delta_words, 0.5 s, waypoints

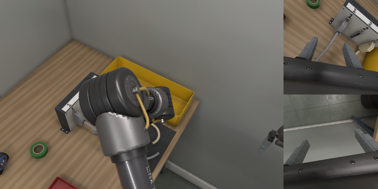R 430 657 293, 0 100 0, -90 0 44, 110. L -107 790 466, -65 72 23, 18 -15 97, 61. Camera 946, 4 80 60, 100 -5 0

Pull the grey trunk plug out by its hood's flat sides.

R right 0 L left 29 down 41 away 31 tipnear 4 cw 21 tipleft 14 close 9
